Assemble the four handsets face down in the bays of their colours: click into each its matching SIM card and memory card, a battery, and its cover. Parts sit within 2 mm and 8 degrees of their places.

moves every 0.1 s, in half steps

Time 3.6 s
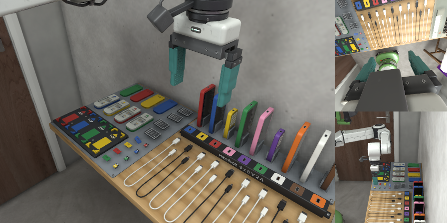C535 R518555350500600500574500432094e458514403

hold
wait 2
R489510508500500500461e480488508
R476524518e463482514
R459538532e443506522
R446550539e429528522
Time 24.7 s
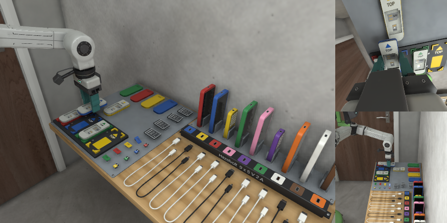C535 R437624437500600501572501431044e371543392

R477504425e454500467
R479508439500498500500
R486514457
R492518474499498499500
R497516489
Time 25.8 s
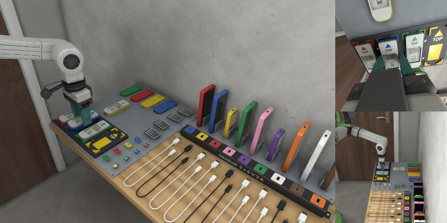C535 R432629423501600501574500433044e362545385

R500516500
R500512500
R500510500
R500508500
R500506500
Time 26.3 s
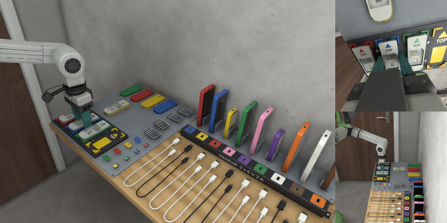C535 R432632423500600500574500433044e363547385

hold
hold
R500504500500500500511
hold
hold
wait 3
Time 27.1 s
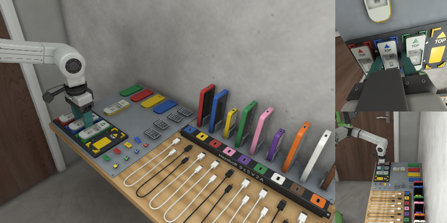C535 R433632423500600500574500433054e363547385

R497494503
R496478501
R508464509
R522464523
R542474546e543486539
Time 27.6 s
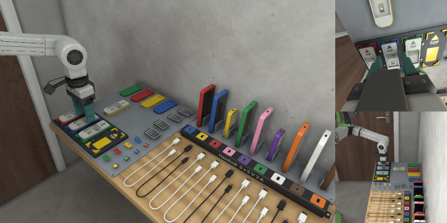C535 R434626425500600500574500433055e364545387

R559486563e567492552
R570494574e581498555
R570500574e587506549
R563502567e580506539
R552510556e570508529
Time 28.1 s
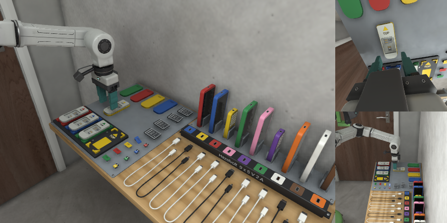C535 R452625445500600500574500433055e384544399

R536516540
R521520521
R510516510
R501508504
hold
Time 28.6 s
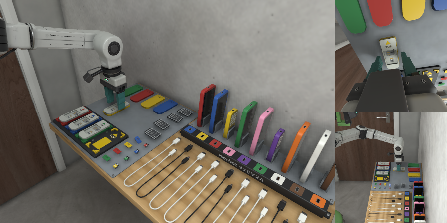C535 R456628449500600500574500433055e392547402

hold
hold
R500506500
R500514500
R500522500
R500524500
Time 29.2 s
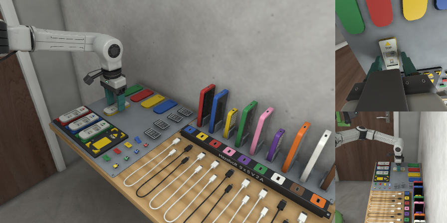C535 R456631449500600500574500433055e393548401

R500520500
R500512500
hold
R500504500
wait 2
R500504500500500500485
hold
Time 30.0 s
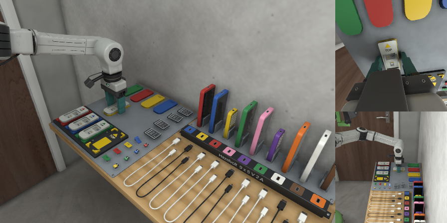C535 R456634449500600500574500433055e393550401

hold
hold
hold
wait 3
R500494500
R500478500
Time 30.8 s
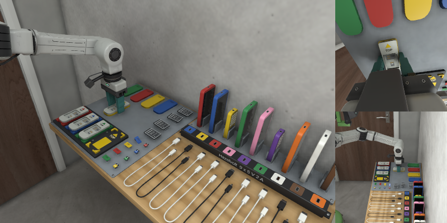C535 R456633449500600500574500433044e393550401

R499460490
R499450473e473470501
R499458445e466474497
R499476414e456486487
R500492394e452498480
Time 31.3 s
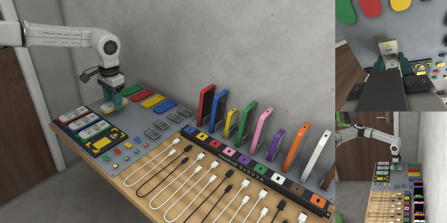C535 R456624441500600501574500433044e385544400

R498498387e458502480
R498500387e465504481
R498500390
R500504402
R501508418
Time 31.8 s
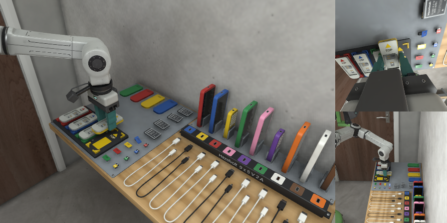C535 R456624410500600501574500433044e376546395

R501514441
R499520465
R499518484
hold
hold
